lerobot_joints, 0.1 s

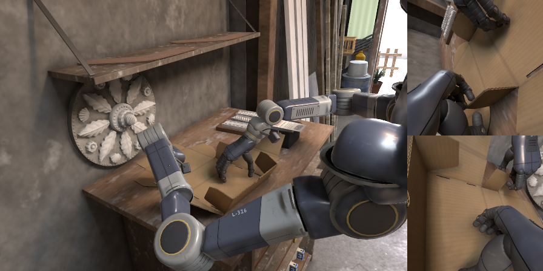R joints 36 77 -89 95 74 -55 5, 496 -29 16, 0 1 -100, 58 82 1, 75, tips 15 0 124, 22 91 125, 4 88 124, -12 91 122, -28 93 108. L joints 33 69 -64 68 80 -66 -67, 642 140 47, 42 7 -90, -14 99 1, 11, tips 17 -29 106, 18 -65 107, 6 -44 73, -10 -41 65, -21 -39 59. Torso joints 503. Base. Camera -6 631 559, 63 -65 -42, -73 -68 -6
{"right_j1.pos": 36.1, "right_j2.pos": 77.1, "right_j3.pos": -89.0, "right_j4.pos": 95.2, "right_j5.pos": 74.3, "right_j6.pos": -54.8, "right_j7.pos": 4.9, "right_grip.pos": 78, "right_thumb_x.pos": 14.9, "right_thumb_y.pos": -0.2, "right_thumb_z.pos": 123.9, "right_index_x.pos": 21.6, "right_index_y.pos": 91.2, "right_index_z.pos": 125.0, "right_middle_x.pos": 3.8, "right_middle_y.pos": 88.0, "right_middle_z.pos": 124.2, "right_ring_x.pos": -12.4, "right_ring_y.pos": 91.3, "right_ring_z.pos": 121.7, "right_little_x.pos": -27.9, "right_little_y.pos": 92.6, "right_little_z.pos": 108.0, "left_j1.pos": 33.5, "left_j2.pos": 69.1, "left_j3.pos": -63.9, "left_j4.pos": 67.6, "left_j5.pos": 79.6, "left_j6.pos": -65.8, "left_j7.pos": -67.3, "left_grip.pos": 11, "left_thumb_x.pos": 17.2, "left_thumb_y.pos": -28.8, "left_thumb_z.pos": 106.2, "left_index_x.pos": 17.5, "left_index_y.pos": -65.2, "left_index_z.pos": 107.1, "left_middle_x.pos": 6.1, "left_middle_y.pos": -43.5, "left_middle_z.pos": 72.9, "left_ring_x.pos": -10.1, "left_ring_y.pos": -40.5, "left_ring_z.pos": 65.4, "left_little_x.pos": -21.2, "left_little_y.pos": -39.1, "left_little_z.pos": 58.9, "t1.pos": 503.5, "forward.pos": 0.0, "left.pos": 0.0, "turn_left.pos": 0.0}

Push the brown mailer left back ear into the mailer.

{"right_j1.pos": 36.7, "right_j2.pos": 74.8, "right_j3.pos": -91.2, "right_j4.pos": 94.6, "right_j5.pos": 72.4, "right_j6.pos": -53.0, "right_j7.pos": 4.2, "right_grip.pos": 75, "right_thumb_x.pos": 15.4, "right_thumb_y.pos": 3.7, "right_thumb_z.pos": 124.7, "right_index_x.pos": 21.4, "right_index_y.pos": 92.0, "right_index_z.pos": 125.1, "right_middle_x.pos": 3.7, "right_middle_y.pos": 90.2, "right_middle_z.pos": 125.4, "right_ring_x.pos": -12.4, "right_ring_y.pos": 91.1, "right_ring_z.pos": 121.7, "right_little_x.pos": -27.9, "right_little_y.pos": 92.6, "right_little_z.pos": 108.2, "left_j1.pos": 32.9, "left_j2.pos": 68.3, "left_j3.pos": -64.0, "left_j4.pos": 66.2, "left_j5.pos": 79.3, "left_j6.pos": -64.9, "left_j7.pos": -68.5, "left_grip.pos": 12, "left_thumb_x.pos": 17.2, "left_thumb_y.pos": -28.0, "left_thumb_z.pos": 106.1, "left_index_x.pos": 17.6, "left_index_y.pos": -66.0, "left_index_z.pos": 107.0, "left_middle_x.pos": 6.1, "left_middle_y.pos": -43.6, "left_middle_z.pos": 73.3, "left_ring_x.pos": -10.1, "left_ring_y.pos": -40.5, "left_ring_z.pos": 66.1, "left_little_x.pos": -21.4, "left_little_y.pos": -39.1, "left_little_z.pos": 59.6, "t1.pos": 502.1, "forward.pos": 0.0, "left.pos": -0.1, "turn_left.pos": 0.0}
